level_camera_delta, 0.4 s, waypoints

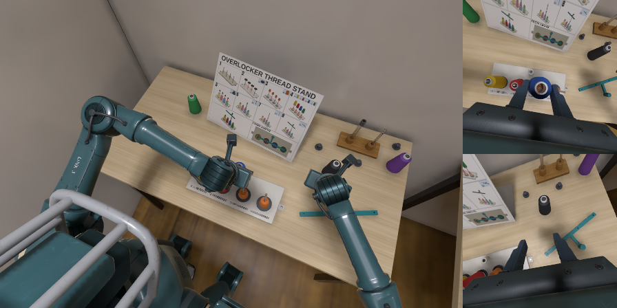R 245 751 263, 22 89 41, 88 0 -47, 53. L -14 714 294, 22 88 42, 89 0 -46, 42. Base. Camera 963, -5 90 44, 100 5 0

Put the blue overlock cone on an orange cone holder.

R500500500 L510511487500500500490 B500500500
